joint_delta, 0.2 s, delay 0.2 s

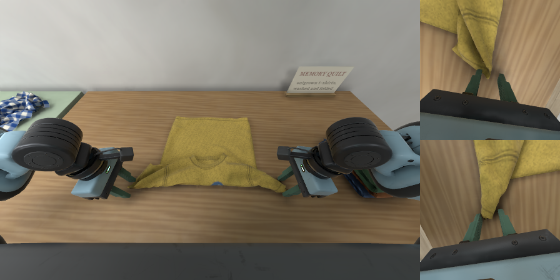R joints 96 63 -69 138 83 -87 -18, 362 -220 822, 0 17 -99, 100 0 0, 36. L joints 103 68 -76 139 86 -83 -21, 356 238 825, -1 -17 -99, -100 0 1, 36. Torso joints 333. Base. Head 0 52. Camera 213 0 1226, 62 0 -79, 0 -100 0

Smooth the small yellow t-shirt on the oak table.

R528484520496538473513500 L526486522496537474511500 B500500500 E501500
